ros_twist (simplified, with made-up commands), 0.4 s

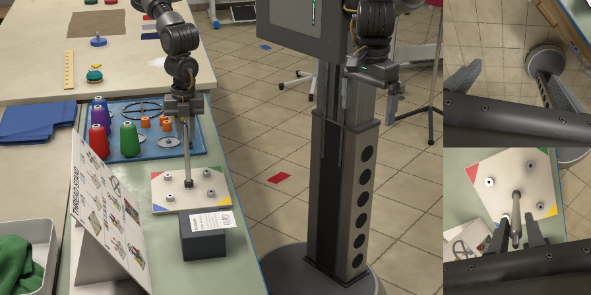R 495 -59 191, 0 0 -100, -81 59 0, 26. L 367 478 412, 0 0 -100, 0 -100 0, 110. Base. Camera 1360 1267 984, -53 -71 -47, -79 61 -3

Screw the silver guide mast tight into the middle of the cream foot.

right_twist: {linear: {x: 0.000, y: 0.000, z: 0.000}, angular: {x: 0.00, y: -0.01, z: 2.02}}
right_gripper: {position: 0.026}
left_twist: {linear: {x: 0.000, y: 0.000, z: 0.000}, angular: {x: 0.00, y: 0.00, z: 0.00}}
left_gripper: {position: 0.110}
cmd_vel: {linear: {x: 0.000, y: 0.000}, angular: {z: 0.000}}
